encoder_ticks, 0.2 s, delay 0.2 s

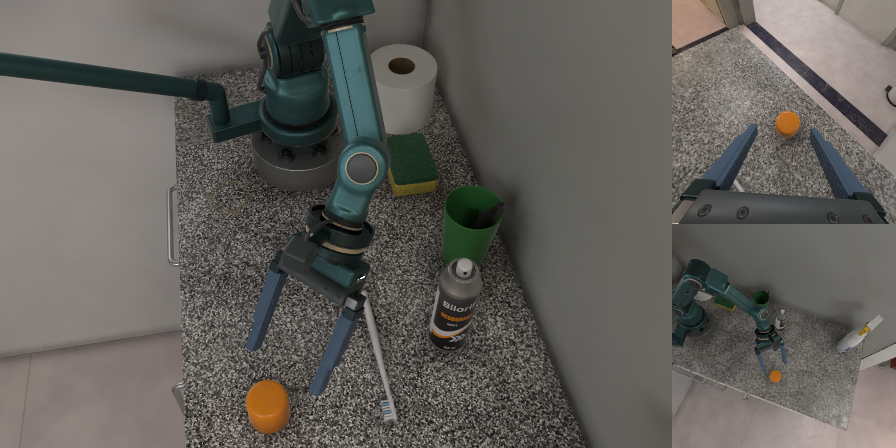R joints 3 28 114 -65 33 -69, 364 -151 91, 31 -51 -81, -86 -51 0, 76. Camera 687 -225 735, -58 24 -78, 39 92 -1
2085,2370,3345,1307,2420,1263,76

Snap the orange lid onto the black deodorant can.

2119,2405,3331,1293,2398,1265,76
